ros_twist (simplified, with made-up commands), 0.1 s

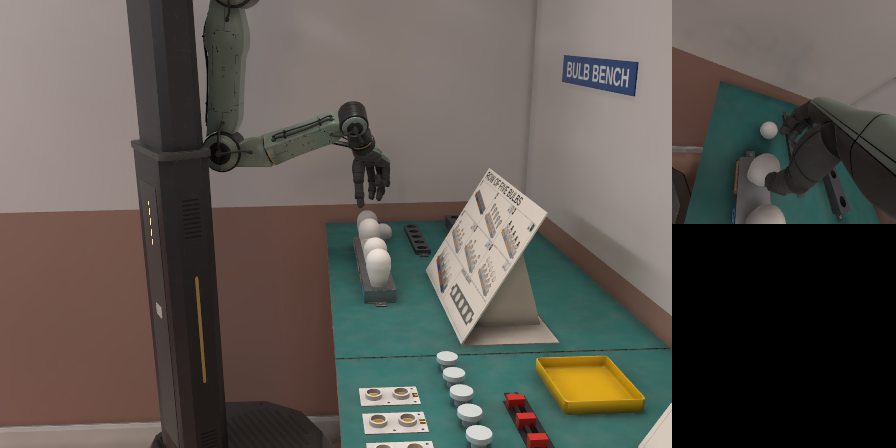R 395 -92 150, 0 -1 -100, 86 51 0, 71, tips 20 11 148, 31 101 150, 8 101 149, -13 48 79. Base. Camera -605 -1590 593, 49 82 -28, 86 -52 -2

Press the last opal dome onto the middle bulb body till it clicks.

twist: {linear: {x: 0.161, y: 0.122, z: -0.032}, angular: {x: 0.00, y: 0.00, z: 0.00}}
gripper: {position: 0.072}
thumb: {thumb_x: 0.000, thumb_y: 0.000, thumb_z: 0.000}
index: {index_x: 0.000, index_y: 0.000, index_z: 0.000}
middle: {middle_x: 0.000, middle_y: 0.000, middle_z: 0.000}
ring: {ring_x: 0.000, ring_y: 0.000, ring_z: 0.000}
cmd_vel: {linear: {x: 0.000, y: 0.000}, angular: {z: 0.00}}
